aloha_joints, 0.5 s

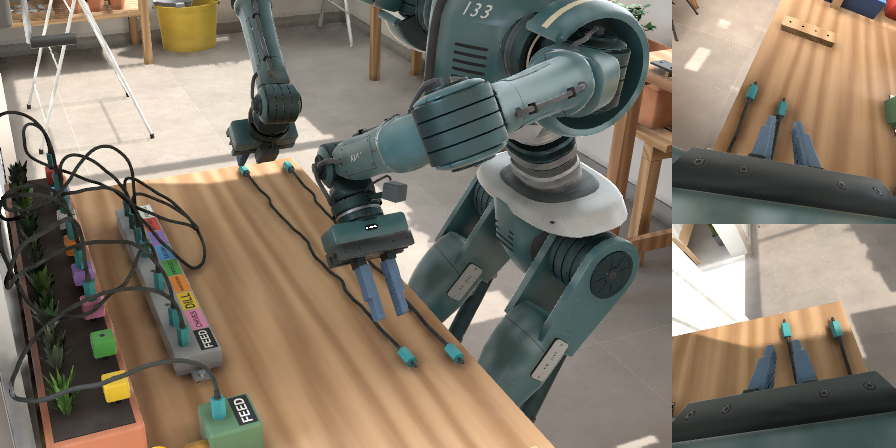R joints 106 30 -135 120 78 -95 -4, 364 -287 54, 5 -69 -72, -100 -4 -2, 24. L joints 96 31 -123 119 81 -105 3, 341 259 55, -3 69 -72, 100 7 2, 24. Torso joints 357. Base. Camera 767 1131 688, -33 -82 -46, -93 37 0
[1.679, 0.547, -2.149, 2.077, 1.406, -1.840, 0.057, 0.21, 1.847, 0.529, -2.361, 2.087, 1.366, -1.658, -0.074, 0.21, 0.357, 0.000, 0.000, 0.000]

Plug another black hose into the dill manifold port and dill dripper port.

[1.663, 0.529, -2.158, 2.076, 1.405, -1.845, 0.053, 0.21, 1.816, 0.555, -2.351, 2.093, 1.330, -1.688, -0.077, 0.21, 0.358, 0.000, 0.000, 0.000]
